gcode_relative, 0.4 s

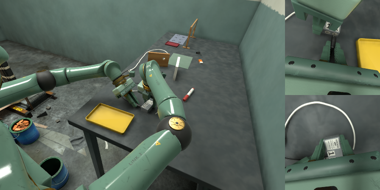R 713 -138 18, 20 0 -98, -2 -100 0, 39. L 669 -78 16, -1 -71 -70, -100 1 0, 12. Camera 199 -362 522, 69 36 -63, 51 -86 6

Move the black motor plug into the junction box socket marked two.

T1 G91 G1 X-0.2 Y3.3 Z0.0 A0.4 B-0.1 C-0.5 S24.1
T2 G91 G1 X0.2 Y-7.5 Z0.2 A0.0 B0.0 C0.0 S0.4
